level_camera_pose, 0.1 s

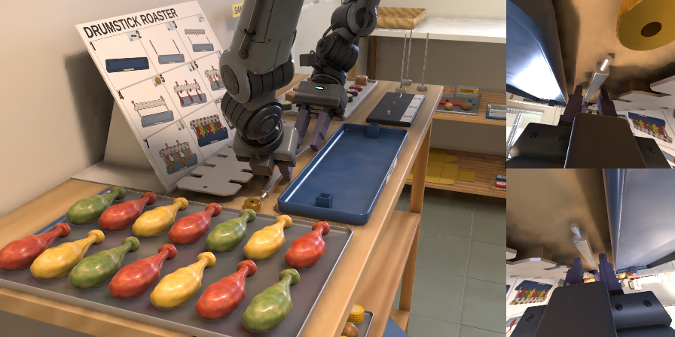R 104 375 1114, -33 71 -62, 88 0 -48, 28. L 42 376 966, 21 71 67, -96 0 29, 28. Base. Camera 397, 0 36 93, 100 0 0
R526594529467571438588500452028 L510594491521571567404500529028 B500500500

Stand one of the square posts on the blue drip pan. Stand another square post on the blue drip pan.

R526594529467571438588500452000 L510594491521571567404500529000
